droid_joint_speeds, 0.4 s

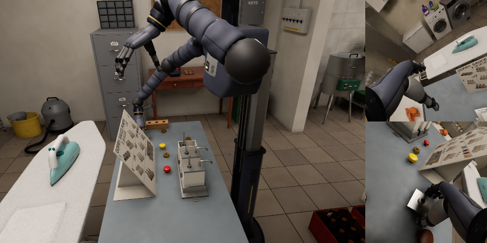R joints 40 51 -87 49 140 -52 -121, 423 -397 19, 0 0 -100, 13 99 0, 72, tips 15 3 125, 21 91 126, 4 90 126, -13 91 121, -27 93 108. L joints 111 60 -73 125 85 -97 64, 442 218 611, 0 0 -100, -100 0 0, 96, tips 15 12 123, 21 -106 124, 4 -106 125, -13 -107 122, -28 -104 102. Torso joints 933. Base. Camera 499 959 807, -22 -86 -46, -97 26 -2

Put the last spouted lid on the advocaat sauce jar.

[0.00, 0.00, 0.00, 0.00, 0.00, 0.00, 0.00, 0.58, 0.000, 0.038, 0.000, -0.002, -0.033, 0.000, 0.000, -0.028, 0.000, 0.000, -0.034, 0.000, 0.002, -0.035, 0.003, 0.00, 0.00, 0.00, 0.00, 0.00, 0.00, 0.00, 0.00, 0.000, 0.000, 0.000, 0.000, 0.000, 0.000, 0.000, 0.000, 0.000, 0.000, 0.000, 0.000, 0.000, 0.000, 0.000, 0.000, 0.000, 0.000, 0.000]
